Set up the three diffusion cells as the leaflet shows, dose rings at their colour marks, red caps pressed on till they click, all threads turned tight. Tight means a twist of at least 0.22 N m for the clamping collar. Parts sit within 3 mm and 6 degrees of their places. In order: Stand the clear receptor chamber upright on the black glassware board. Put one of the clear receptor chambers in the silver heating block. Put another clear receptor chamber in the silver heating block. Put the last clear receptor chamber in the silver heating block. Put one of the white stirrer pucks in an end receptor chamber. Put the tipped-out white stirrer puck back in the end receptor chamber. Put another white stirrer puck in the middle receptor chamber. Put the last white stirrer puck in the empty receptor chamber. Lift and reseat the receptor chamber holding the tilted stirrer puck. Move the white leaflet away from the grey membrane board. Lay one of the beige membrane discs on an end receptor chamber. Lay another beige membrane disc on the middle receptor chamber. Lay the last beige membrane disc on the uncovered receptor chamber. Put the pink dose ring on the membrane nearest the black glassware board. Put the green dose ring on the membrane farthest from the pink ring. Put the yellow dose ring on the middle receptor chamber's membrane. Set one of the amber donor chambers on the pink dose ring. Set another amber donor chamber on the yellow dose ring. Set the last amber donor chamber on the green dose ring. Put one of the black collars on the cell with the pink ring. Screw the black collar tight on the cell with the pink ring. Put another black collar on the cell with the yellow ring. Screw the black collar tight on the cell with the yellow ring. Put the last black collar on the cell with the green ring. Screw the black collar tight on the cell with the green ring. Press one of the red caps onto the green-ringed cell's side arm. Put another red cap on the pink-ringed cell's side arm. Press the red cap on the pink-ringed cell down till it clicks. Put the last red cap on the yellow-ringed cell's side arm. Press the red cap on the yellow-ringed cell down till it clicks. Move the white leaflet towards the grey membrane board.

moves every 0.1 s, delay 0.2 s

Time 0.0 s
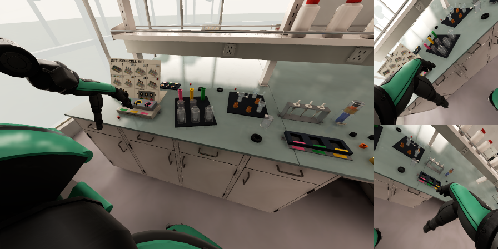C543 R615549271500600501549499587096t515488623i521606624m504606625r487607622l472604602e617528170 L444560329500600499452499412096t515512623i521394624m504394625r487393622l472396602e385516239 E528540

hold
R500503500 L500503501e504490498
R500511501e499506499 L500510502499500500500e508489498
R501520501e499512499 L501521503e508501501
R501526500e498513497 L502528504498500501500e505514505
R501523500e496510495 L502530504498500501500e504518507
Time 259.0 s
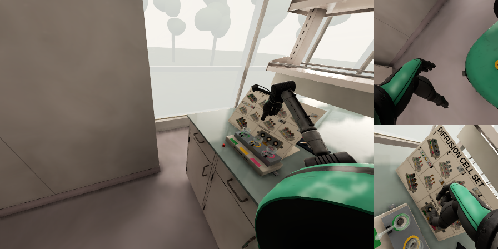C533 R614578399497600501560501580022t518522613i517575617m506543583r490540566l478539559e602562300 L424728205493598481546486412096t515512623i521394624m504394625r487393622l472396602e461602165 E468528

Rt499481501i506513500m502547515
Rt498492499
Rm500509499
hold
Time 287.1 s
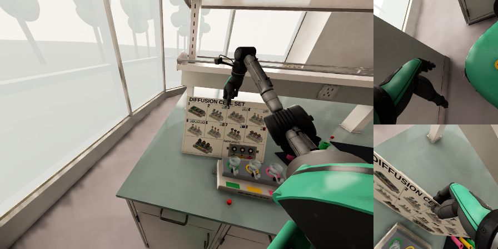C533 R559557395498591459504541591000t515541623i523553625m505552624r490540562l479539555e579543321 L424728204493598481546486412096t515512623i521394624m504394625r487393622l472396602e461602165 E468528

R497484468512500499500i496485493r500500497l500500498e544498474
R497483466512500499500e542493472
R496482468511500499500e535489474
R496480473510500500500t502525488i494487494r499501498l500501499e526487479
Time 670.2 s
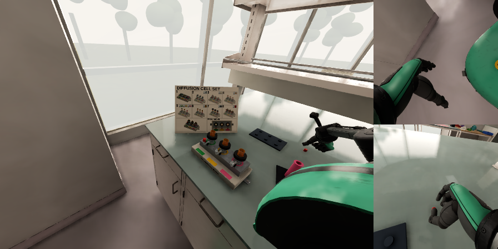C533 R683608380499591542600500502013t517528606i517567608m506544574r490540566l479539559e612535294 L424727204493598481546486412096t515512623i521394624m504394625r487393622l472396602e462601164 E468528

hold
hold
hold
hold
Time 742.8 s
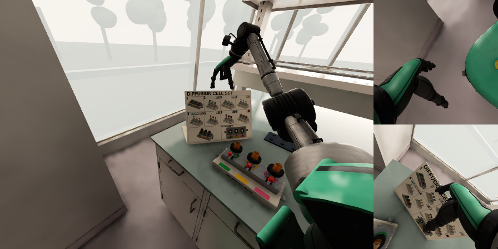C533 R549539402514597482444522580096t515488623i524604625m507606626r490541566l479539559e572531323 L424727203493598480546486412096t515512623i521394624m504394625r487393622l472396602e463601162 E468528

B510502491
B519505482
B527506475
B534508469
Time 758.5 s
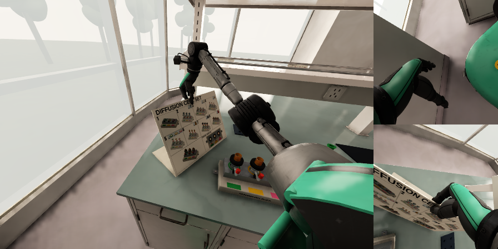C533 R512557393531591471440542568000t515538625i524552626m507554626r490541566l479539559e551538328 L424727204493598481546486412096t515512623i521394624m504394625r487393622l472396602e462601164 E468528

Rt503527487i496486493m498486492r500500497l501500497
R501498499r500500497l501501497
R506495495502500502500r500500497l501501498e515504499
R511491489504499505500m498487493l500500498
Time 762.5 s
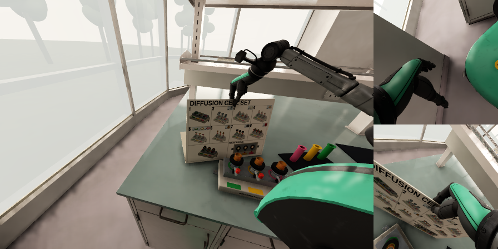C533 R558549379495599485477513596000t515539624i521552626m506551625r490543556l478542551e608534299 L424727204493598481546486412096t515512623i521394624m504394625r487393622l472396602e462601164 E468528

R502509525490500501500
R502510524490500501500
R502509521491499501500
R501507517493499500500
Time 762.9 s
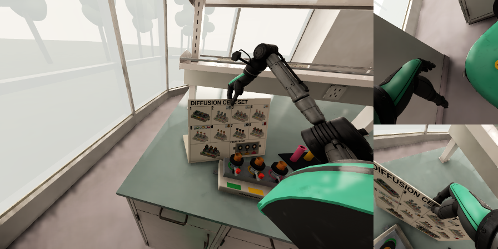C533 R560554388492595471477527593000t515539624i521552626m506551625r490543556l478542551e592544314 L424727204493598481546486412096t515512623i521394624m504394625r487393622l472396602e462601163 E468528

R501505511496500500500
R502505507498500500500
hold
hold
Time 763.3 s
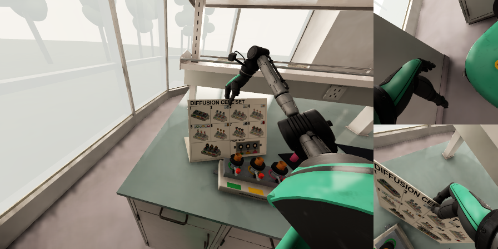C533 R560556394491592462475535590000t515539624i521552626m506550625r490543556l478542551e585543320 L425727204493598481546486412096t515512623i521394624m504394625r487393622l472396602e462601164 E468528

hold
Rt496526488m499492496
hold
hold
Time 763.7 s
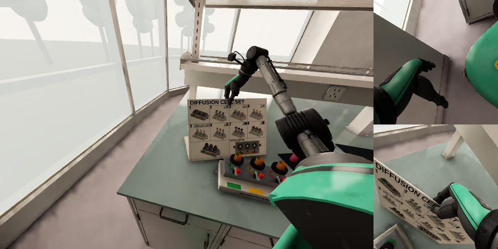C533 R560556395491592462475535590000t515539624i521552626m506550625r490543556l478542551e584543320 L425727205493598481546486412096t515512623i521394624m504394625r487393622l472396602e462601164 E468528

R507501498501500501500
R510497492504500502500
R510494485507501503500
R508490479509501503500
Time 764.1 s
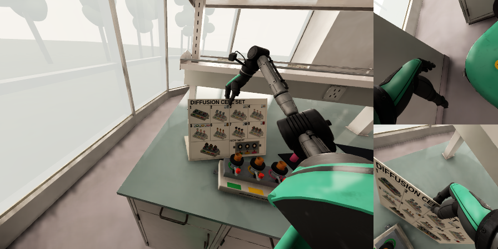C533 R562555393491593464475533591000t515539624i521552626m506550625r490543556l478542551e588543317 L425727204493598481546486412096t515512623i521394624m504394625r487393622l472396602e462601164 E468528

R506487475510500502500
R505486474510499502500e545477460
R503488477509499502500e545448454
R499489480507499501500e533432453
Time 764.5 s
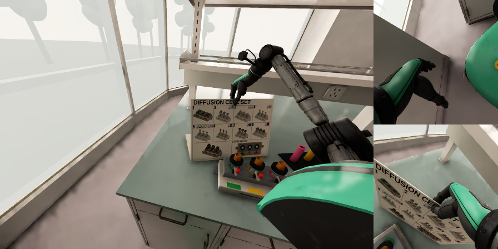C533 R564552386489596475475521594000t514539624i521552626m506551625r490543556l478542551e599544309 L424726204493598481546486412096t515512623i521394624m504394625r487393622l472396602e462601164 E468528

R499490482506500502500
R499491483506502502500
R501491484506504502500
R498494488504506502500
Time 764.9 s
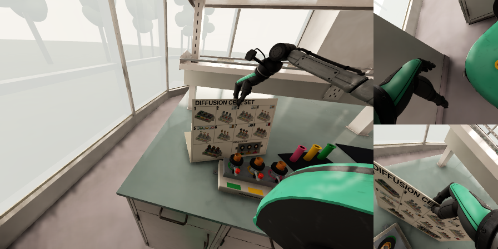C533 R564548378488598487475510596000t514539624i521552626m506551625r490543556l478542551e613519288 L424727204493598481546486412096t515512623i521394624m504394625r487393622l472396602e462601164 E468528

R495497494501508501500
R493499498499510501500t497525488i498485493m499489494
R493499499499510500500
R493498499500510500500i499484492e499499501
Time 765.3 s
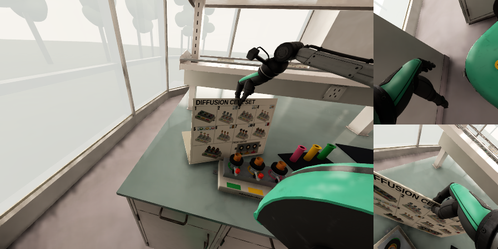C533 R562547375486599491483506598000t513540624i521551626m507552626r490543556l478542551e614515283 L424727204493598481546486412096t515512623i521394624m504394625r487393622l472396602e462601164 E468528

R493499498500510500500t502525489i502486494m497487493
R494499499500508500500
R496499499500506500500t503526488i495489495
R497499500t505526488m496485491
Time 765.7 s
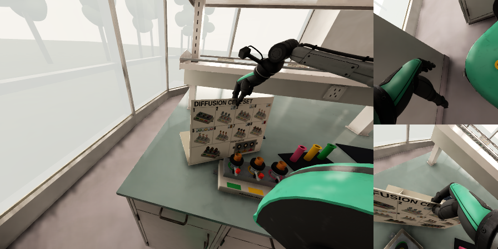C533 R559547375484599493499507600000t510539624i525547624m509553626r490543556l478542551e614514283 L424727204493598481546486412096t515512623i521394624m504394625r487393622l472396602e462601164 E468528

Ri495490495
Rt507525488m497484490
hold
Rt510526488m500484490
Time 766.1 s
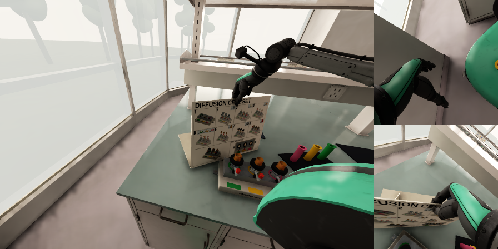C533 R559547375484599494502507600000t508540623i521548625m505553626r490543556l478542551e614513284 L424727204493598481546486412096t515512623i521394624m504394625r487393622l472396602e462601164 E468528

hold
Rt510526489
hold
Rt512526489
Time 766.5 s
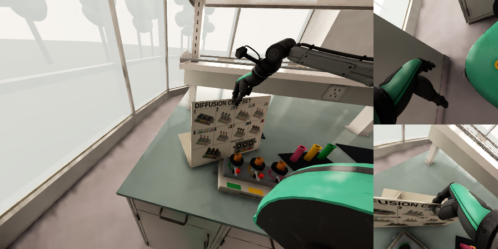C533 R559547375484598494501507600000t509539623i521548624m507553626r490543556l478542551e614513284 L424727204493598481546486412096t515512623i521394624m504394625r487393622l472396602e462601164 E468528

hold
R500498499
Rt513527488i499488494m498484490
hold
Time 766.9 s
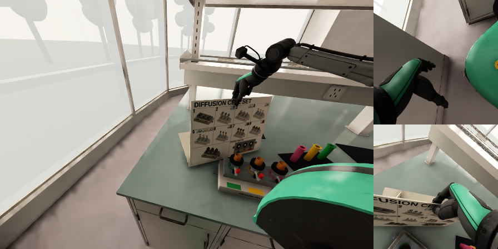C533 R559547375484598494501507600000t510539623i521548625m507553626r490543556l478542551e614513284 L424727204493598481546486412096t515512623i521394624m504394625r487393622l472396602e462601164 E468528

Rt514527488i497487493
Ri494485492
Ri493484491
R500497499500501500500
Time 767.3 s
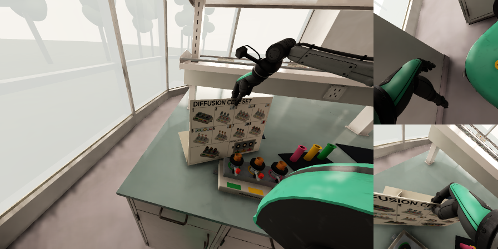C533 R559547374484599494501507600000t512539624i525547624m507553626r490543556l478542551e614513284 L424727204493598481546486412096t515512623i521394624m504394625r487393622l472396602e462601164 E468528

R500493499t514527487i494485492
R499492499500503500500
R499494500500506500500
R499498499500508500500
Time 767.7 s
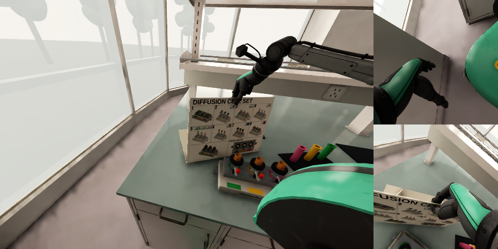C533 R559545374484599494503507600000t512539624i524548624m507553626r490543556l478542551e614513284 L424727204493598481546486412096t515512623i521394624m504394625r487393622l472396602e462601164 E468528

R500498499501508500500t515527487m497483490
R500499499500509500500
R499498499500509500500
R499499499500509500500t516528487
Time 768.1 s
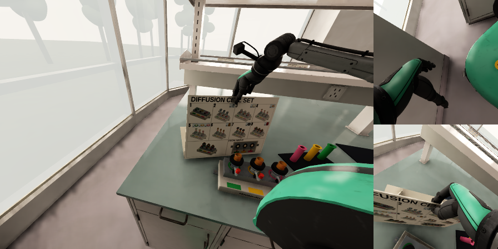C533 R559544374483599496513506599000t513539624i524548624m508552626r490543556l478542551e613512284 L424727204493598481546486412096t515512623i521394624m504394625r487393622l472396602e462601164 E468528

R500499499500509500500
R500498499500509500500
R499498499500509500500
R499499499500509500500
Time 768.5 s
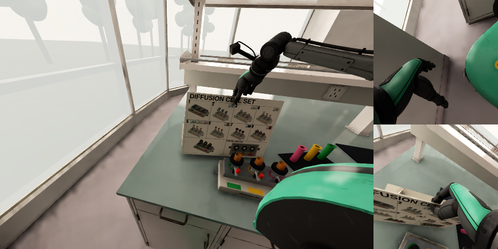C533 R558544374483598498527506596000t513539624i524548624m508552626r490543556l478542551e612510284 L424727204493598481546486412096t515512623i521394624m504394625r487393622l472396602e462601164 E468528

R499499499500508500500
R500498498500507500500
R500498499499505500500
R500499499499504500500
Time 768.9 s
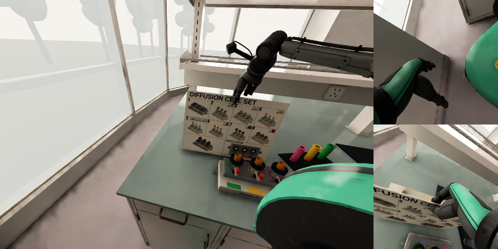C533 R558544374483598500538506592000t514538624i524549625m508552625r490543556l478542551e611508285 L424727204493598481546486412096t515512623i521394624m504394625r487393622l472396602e462601164 E468528

R500499499500504500500
R500499499500504500500
hold
R499498500500501500500
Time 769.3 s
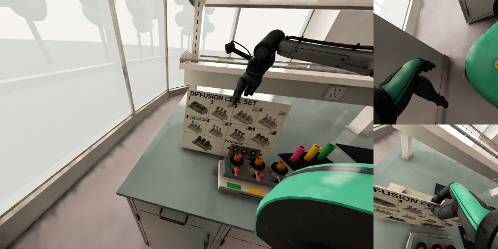C533 R558544374483598501544507590000t514538624i524549625m508552625r490543556l478542551e610507285 L424727204493598481546486412096t515512623i521394624m504394625r487393622l472396602e462601164 E468528

hold
R500499500
hold
hold
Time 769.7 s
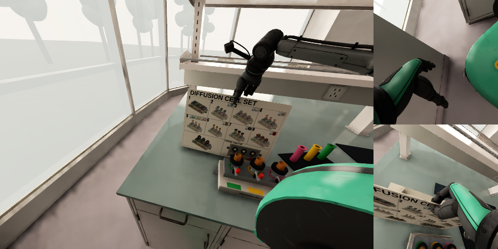C533 R558544374483599501545507589000t514538624i524549625m508552625r490543556l478542551e610507286 L424727204493598481546486412096t515512623i521394624m504394625r487393622l472396602e462601164 E468528

hold
R500503499
R500507500500499500500
R501510505498499500500
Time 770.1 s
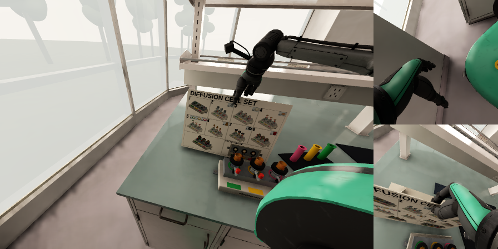C533 R558544374483598501545507589000t514538624i524549625m508552625r490543556l478542551e610507286 L424727204493598481546486412096t515512623i521394624m504394625r487393622l472396602e462601164 E468528

R502510510496499501500
R503509516494499501500
R503506520493500501500
R503506521492500501500
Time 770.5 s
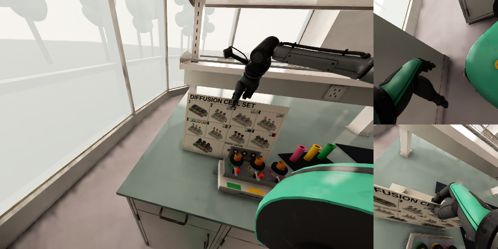C533 R559549377482598496544512589000t514538624i524549625m508552625r490543556l478542551e609509290 L424727204493598481546486412096t515512623i521394624m504394625r487393622l472396602e462601164 E468528

R502507521492500501500
R502508520492500501500
R502508520492500501500
R503509520492500501500
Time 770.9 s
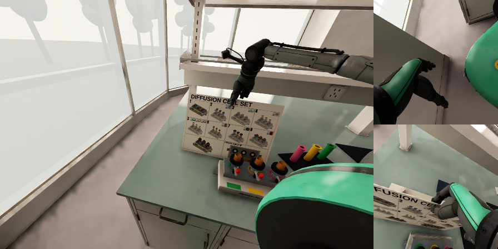C533 R560552386481597483543524587000t514538624i524549625m508552625r490543556l478542551e602506298 L424727204493598481546486412096t515512623i521394624m504394625r487393622l472396602e462601164 E468528

R502509520492501501500
R502507516494501501500
R501505512496500501500
hold
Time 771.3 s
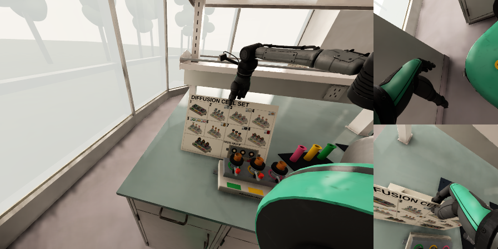C533 R560556393479594472543535583000t514538624i524549625m508552625r490543556l478542551e592504306 L424727204493598480546486412096t515512623i521394624m504394625r487393622l472396602e462601164 E468528

R500500501
hold
hold
hold
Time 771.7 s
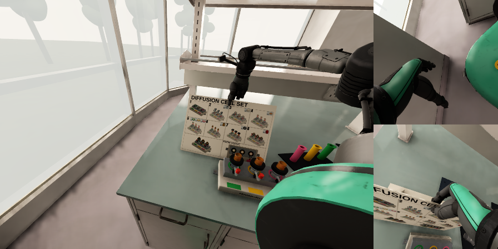C533 R560556394478593471543536583000t514538624i524549625m508552625r490543556l478542551e590504307 L424727204493598481546486412096t515512623i521394624m504394625r487393622l472396602e462601164 E468528

Rt508515495i497492497m498492496
Rt501500500i500499500m500499500
Rt500499500i500501500m500501500
Rt500499500i500502500m500501499
R500500500t501499500i500503500m500502499
Rt501498500m500502500
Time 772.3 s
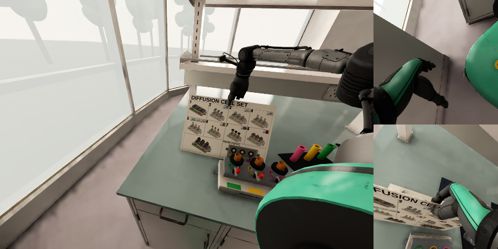C533 R560556394478593471543536583001t513536624i525550625m508554626r490543556l478542551e590504307 L424727204493598481546486412096t515512623i521394624m504394625r487393622l472396602e462601164 E468528

Rt501492500i500510500m500509500r500498504l500499503
Rt501487500i501515500m499514500
Rt501484500i500518500m499517500r500498507l501498506
Rt501483500i499519500m499517500
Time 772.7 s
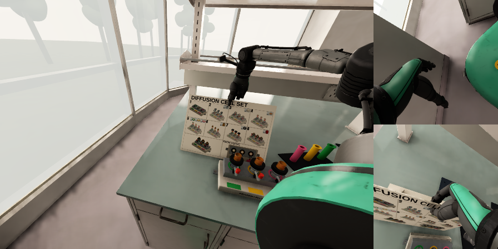C533 R561556394478593471543536583008t514533624i525555625m508557626r490542557l478541552e590504307 L424727204493598481546486412096t515512623i521394624m504394625r487393622l472396602e462601164 E468528

Rt500487500i499516500m500514500r500500504l500500503
Rt500493500r500500502l500500502
Rr500500502
hold
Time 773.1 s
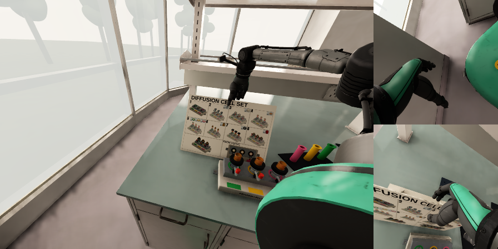C533 R561556394478593471543536583053t515512625i524580625m507581626r490540564l478540558e590504307 L424727204493598481546486412096t515512623i521394624m504394625r487393622l472396602e462601164 E468528

Ri499500500r500500501l500500501
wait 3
R500494500
R500484500
R499474497
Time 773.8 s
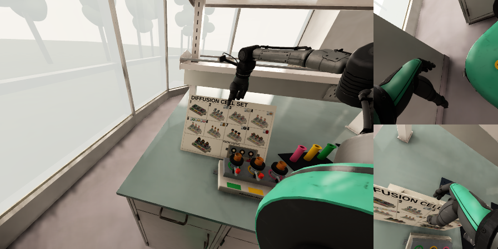C533 R561556394478593471543536583057t515511625i523582625m507582626r490540566l478539559e590504307 L424727204493598481546486412096t515512623i521394624m504394625r487393622l472396602e462601164 E468528

R498468491
R496470482501499499500
R493477473502497498500
R490487464503495497500
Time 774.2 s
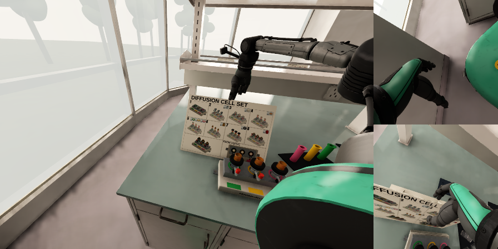C533 R560546392479593471543535583057t515511625i523582625m507582626r490540566l478539559e591500304 L424727204493598481546486412096t515512623i521394624m504394625r487393622l472396602e462601164 E468528

R485494458504492497500
R482498455504491496500e525507478
R480499455504490496500
R480499455504490496500
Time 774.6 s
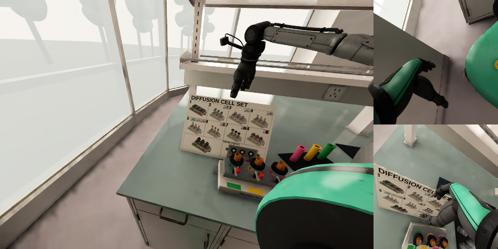C533 R556541380484595475538530587057t515511625i523582625m507582626r490540566l478539559e599502298 L424727204493598481546486412096t515512623i521394624m504394625r487393622l472396602e462601164 E468528

R480500454504490496500
R482500459504492496500
R486500468503493497500
R491500480
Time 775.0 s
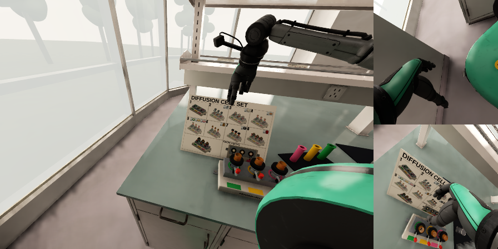C533 R549541361493598480528521594057t515511625i523582625m507582626r490540566l478539559e607506290 L424727204493598481546486412096t515512623i521394624m504394625r487393622l472396602e462601164 E468528

R496501491500498499500
hold
hold
hold
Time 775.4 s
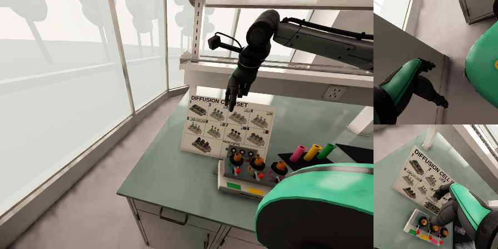C533 R545541352497599483522517596057t515511625i523582625m507582626r490540566l478539559e609508288 L424727204493598481546486412096t515512623i521394624m504394625r487393622l472396602e462601164 E468528

hold
hold
hold
hold
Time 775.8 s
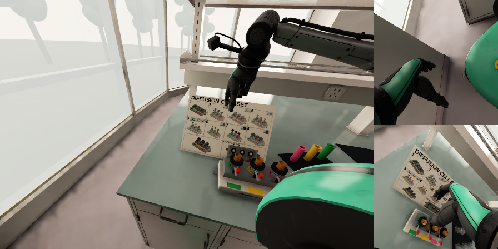C533 R545541352497599483522517596057t515511625i523582625m507582626r490540566l478539559e609508288 L424727204493598481546486412096t515512623i521394624m504394625r487393622l472396602e462601164 E468528

hold
hold
hold
hold
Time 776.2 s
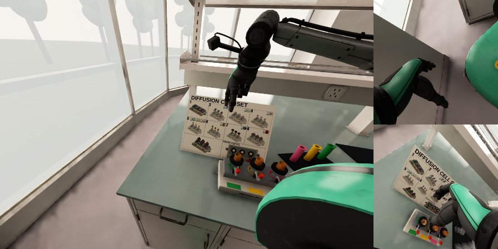C533 R545541352497599483522517596057t515511625i523582625m507582626r490540566l478539559e609508288 L424727204493598481546486412096t515512623i521394624m504394625r487393622l472396602e462601164 E468528

hold
hold
hold
hold
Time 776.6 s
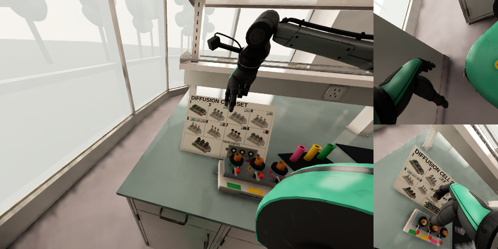C533 R545541352497599483522517596057t515511625i523582625m507582626r490540566l478539559e609508288 L424727204493598481546486412096t515512623i521394624m504394625r487393622l472396602e462601164 E468528

done
